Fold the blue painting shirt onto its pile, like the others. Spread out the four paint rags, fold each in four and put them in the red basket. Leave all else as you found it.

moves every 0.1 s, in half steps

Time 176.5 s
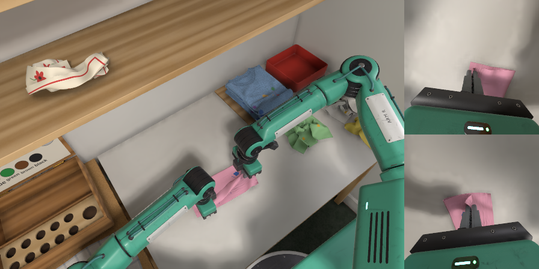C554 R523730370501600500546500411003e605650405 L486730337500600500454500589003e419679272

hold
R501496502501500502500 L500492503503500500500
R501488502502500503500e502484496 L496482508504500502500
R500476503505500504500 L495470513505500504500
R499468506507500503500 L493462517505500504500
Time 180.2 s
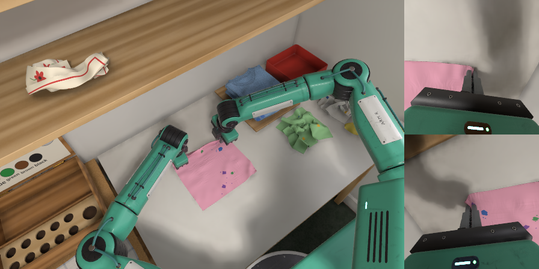C554 R503730409489598518550521416010e600652405 L460729386489598518450479584008e427677291

R498508504492498496509 L498508504492498496510
R494504509495498496500 L496504508495498496500
R494502512497500500518 L494500509499500498514
R491500511499500498500 L493500510499500498500
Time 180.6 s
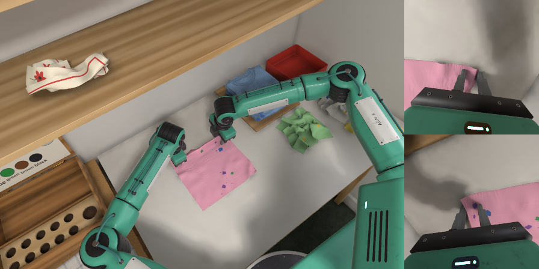C554 R502731411491599514551516416030e598654405 L458730387492599514449484584028e428677293

R492500513499500498512e485498496 L491498511497500500511
R493500510 L494498512
R495498511500500500512 L495500511500500500511
R496498505497500500500 L499500506499500498500
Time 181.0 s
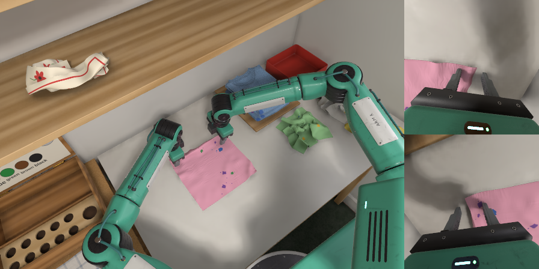C554 R500731413492599513552515416054e595654404 L457730390492599513449485584050e429677295

R498494504497500500497 L498494501
R502476499496498498500 L500476497496498498500
R505456497495496496497 L503456493493496497496
R509446496494496495500 L505446489492496496500
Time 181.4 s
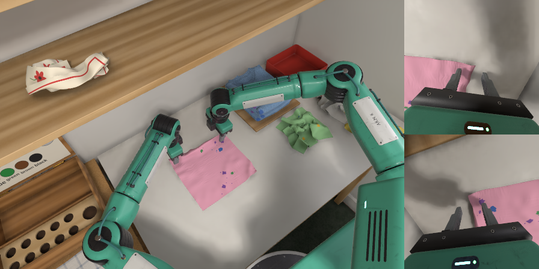C554 R500726414494599509553511416048e595653404 L457725390494599509447489584046e430675296

R511450495492496496497 L507450485492496496500
R513470491492496496500 L509468481494496495500
R515490487e504490499 L513490476495498496496
R522500479498498497500e510490500 L517502468496498498500
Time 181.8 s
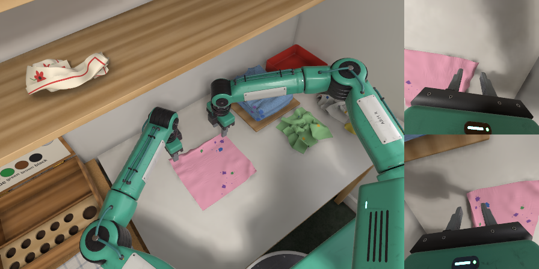C554 R502718412497600505555506417045e597650404 L458717386497600505445495583042e429672296

R528502473496500498496e517494503 L524502461496498498500e491496484
R535502466496500498500 L530500452
R538502461496498498500 L532500445496500498496
R540500457498498497500 L534502441496500498500
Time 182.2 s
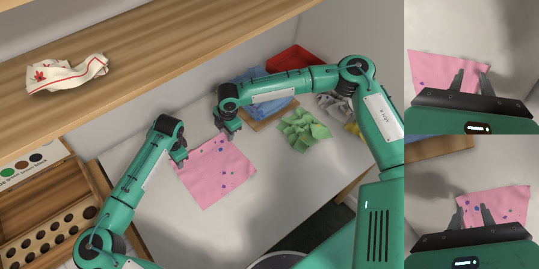C554 R509719405498600502556503417041e603648405 L464718377498600502444497583038e426672291

R540500457498500497497 L536502443496498498500
R533500464496500498500 L530502452
R524502475e513496501 L522500465498500497500
R512502486e504494499 L512500482
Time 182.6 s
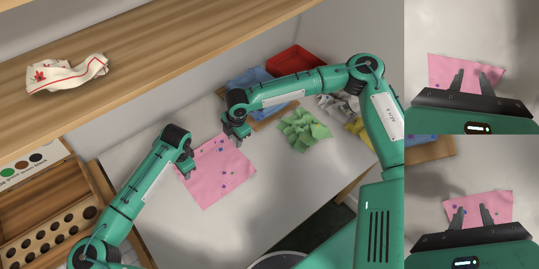C554 R516718398500600500556500417038e608647405 L470718367500600501443499582038e424673286

hold
hold
hold
hold
hold
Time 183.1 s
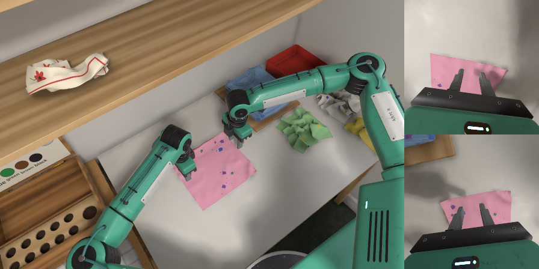C554 R516718398500600500556500417038e608647405 L470718366500600500444500583038e424673286

R502506499 L500506497
R503512500 L500512497
R504520499 L502520496
R504524499 L503524498
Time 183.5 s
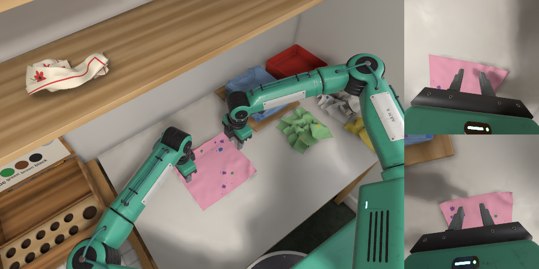C554 R517721398500600500556500417038e608648405 L470720366500600500444500583038e424675285

R504528499 L503528498
R503530500 L503530498e501506502
R502530499 L502532496
R502528499 L500530497
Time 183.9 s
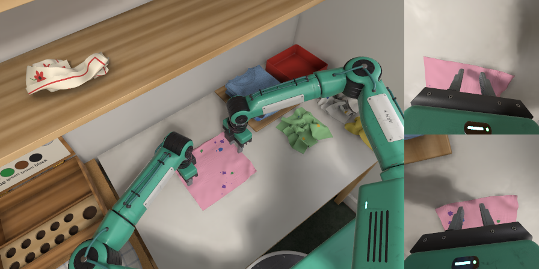C554 R517727398500600500556500417038e608652406 L470726366500600500444500583038e424677285

R502528499 L500528497
R502528499e493506500 L502526499
R502522499 L502522499
R502514499 L502514499
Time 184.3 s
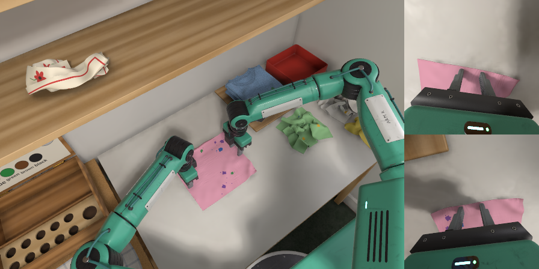C554 R517732398500600500556500417038e607653406 L471731366500600500444500583038e424679285

L500508497
hold
R500506497500500500497 L502508499498500501497
hold
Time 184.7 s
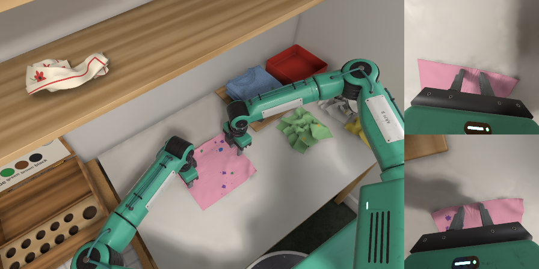C554 R517732398500600500556500417036e607654406 L471731366500600500444500583036e424679285

R502506499500500500497 L500508497500500500497
hold
R500506500500500500497 L499508498500500500497
hold
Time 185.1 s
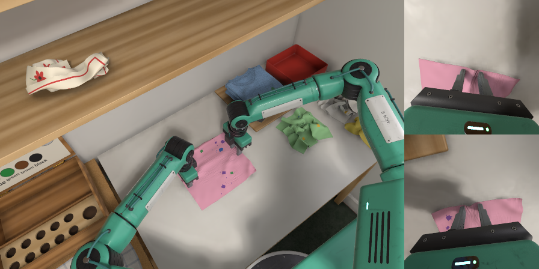C554 R517732398500600500556500417030e607654406 L471731365500600500444500583031e424679285

hold
R502506499500500500495 L500508500500500500494
hold
R502506499500500500494 L502508499500500500495
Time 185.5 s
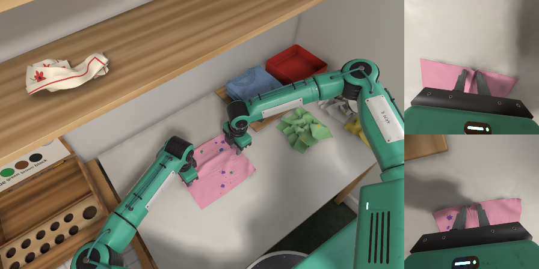C554 R517732398500600500556500417026e607654406 L471731366500600500444500583025e424679285

hold
R502506499500500500495 L500508497498500501495
hold
R502506499500500500492 L500508500500500500492
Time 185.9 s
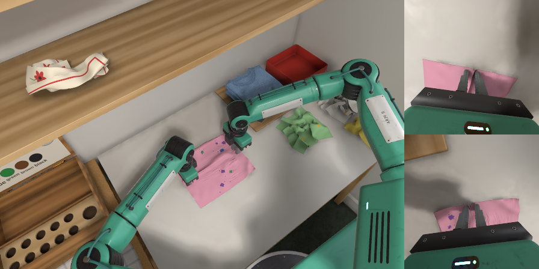C554 R517732398500600500556500417007e607654406 L471731366500600500444500583007e424679285

R502506499500500500492 L500508500500500500492
R502506499500500500495 L500508497500500500495
hold
hold
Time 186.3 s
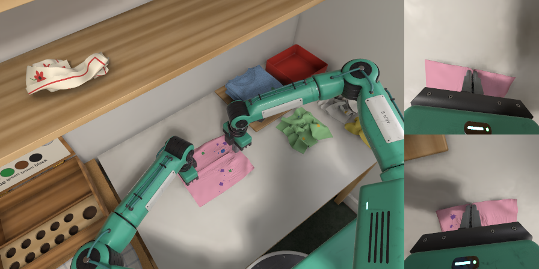C554 R517732398500600500556500417002e607654406 L471731366500600500444500583003e424679285

hold
hold
R502504499
L500506497
hold
R502502499 L500504497
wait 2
R502494499 L500496497
R502486496 L502488496
R504474495 L504474495
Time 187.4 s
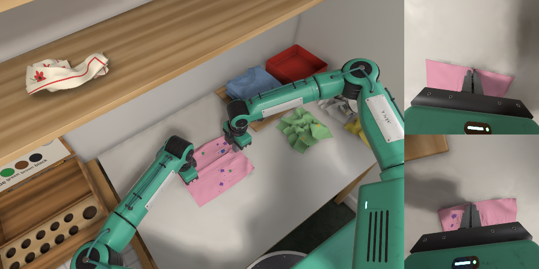C554 R517731398500600500556500417002e608653406 L471730365500600500444500583003e424679285

R505466494 L505466494
R507460493 L505460494
R507458493 L505458494
R505458494 L504456492
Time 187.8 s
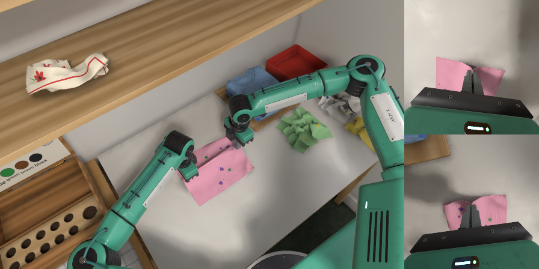C554 R518722397500600500556500417002e610649406 L471722364500600500444500583003e424675285

R505458494e501474494 L504456492
R504452492e503470493 L505452494
R504448492e503472493 L505448494e501468504
R507446493e503474493 L505448494e501466504
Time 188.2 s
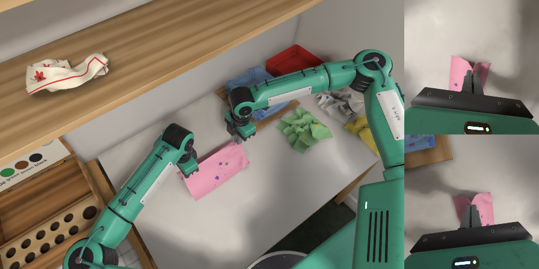C554 R519712395500600500556500417002e611643405 L472711363500600500444500583003e423670285

R507448493 L504446492
R505456494 L505454494
R503468498499498498500 L502468496
R498492504498498497500 L498492504497500500500
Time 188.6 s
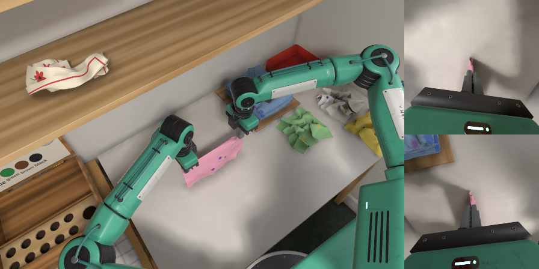C554 R519702394500600500557500418002e613639404 L473701362500600500444500583003e424665285

R493514510497500495500 L493514510495500496500
R488530518495500496500 L487530516495500496500
R485534523495500496500 L485534520495498496500
R483534524495500496500 L485534523495500496500
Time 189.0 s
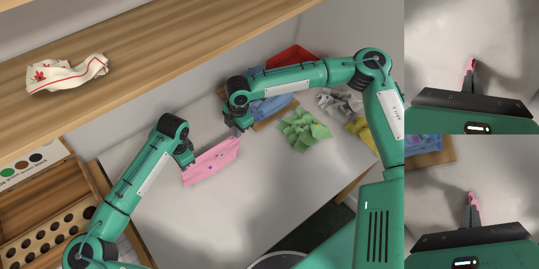C554 R517707398503600496557495418002e609643404 L470706366503600496443505582003e425668287

R483532524495500496500e473514500 L484532526495500496500
R483532524495500496500e473516500 L483530524495500496500
R484528526495500496500 L483530524495500496500
R484530526495500496500 L483532524495500496500
